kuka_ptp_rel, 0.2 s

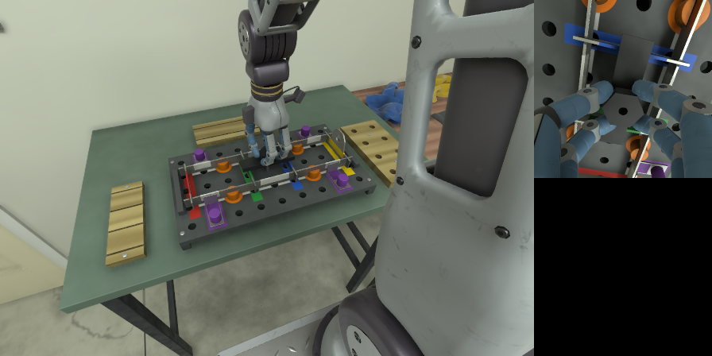R joints -1 14 124 0 42 168, 715 10 68, 0 0 -100, -97 -24 0, 17, tips 19 -17 145, 18 17 145, -18 16 145, -18 -14 145. Torso joints 373. Camera 300 163 461, 64 -23 -73, -34 -94 0

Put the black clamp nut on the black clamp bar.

PTP_REL {A1 0.00, A2 -0.10, A3 -0.06, A4 0.00, A5 0.16, A6 0.00}
GRIP(16.7)
SET_thumb({thumb_x 0.8, thumb_y -10.8, thumb_z 3.9})
SET_index({index_x -2.0, index_y 14.6, index_z 5.0})
SET_middle({middle_x -2.0, middle_y 14.0, middle_z 4.8})
SET_ring({ring_x -3.0, ring_y -11.0, ring_z 3.2})
